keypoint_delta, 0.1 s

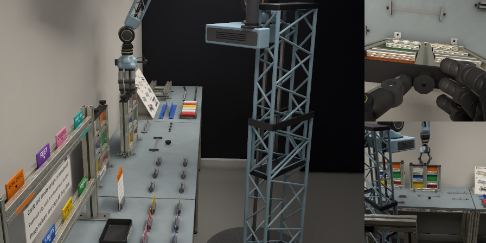R -278 514 2346, 1 100 1, 0 1 -100, 38, tips 0 -31 176, 30 29 178, 0 30 178, -30 29 178. Base. Camera 1621, 0 28 96, 100 -1 0

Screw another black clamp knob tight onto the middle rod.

R500500501475501495524501506t500500500i500500499m500500500r500499499 B500500500
